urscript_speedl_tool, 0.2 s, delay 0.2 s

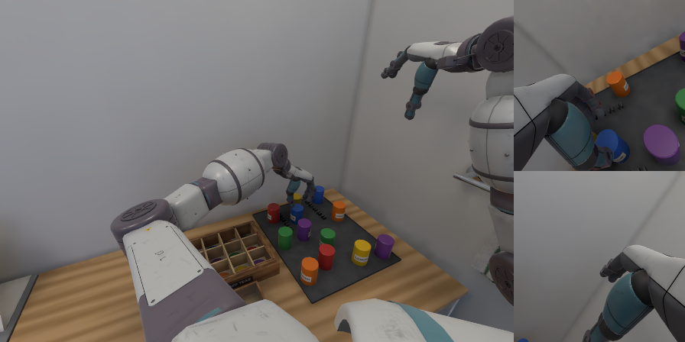R 370 124 644, -7 82 57, -11 -57 81, 119, tips 21 -14 152, 30 130 154, 6 130 155. L 152 549 766, 2 100 1, -85 2 -53, 56, tips 21 -20 153, 34 -96 154, 9 -96 154. Base. Camera 663, -1 48 88, 100 3 0

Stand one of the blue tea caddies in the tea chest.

speedl(in_tool([0.000, 0.000, 0.000, 0.00, 0.00, 0.00]), a=5) # right
rq_move(0) # right
set_thumb([0.000, 0.000, 0.000]) # right
set_index([0.000, 0.000, 0.000]) # right
set_middle([0.000, 0.000, 0.000]) # right
speedl(in_tool([-0.067, -0.217, 0.003, -0.06, 0.01, -0.14]), a=5) # left
rq_move(135) # left
set_thumb([0.000, 0.000, 0.000]) # left
set_index([0.000, 0.000, 0.000]) # left
set_middle([0.000, 0.000, 0.000]) # left
set_base([0.000, 0.000, 0.00])
